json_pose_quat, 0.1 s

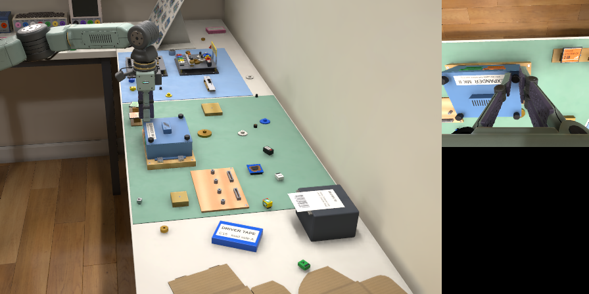R 851 -4 868, -1 0 -100, 3 100 0, 14. Base. Camera 771 -1515 1578, 18 86 -48, 98 -19 2
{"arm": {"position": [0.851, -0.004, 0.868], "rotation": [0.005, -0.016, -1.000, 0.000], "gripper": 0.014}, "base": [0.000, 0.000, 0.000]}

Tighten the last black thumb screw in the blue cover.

{"arm": {"position": [0.853, -0.005, 0.868], "rotation": [0.002, -0.023, -1.000, 0.003], "gripper": 0.008}}
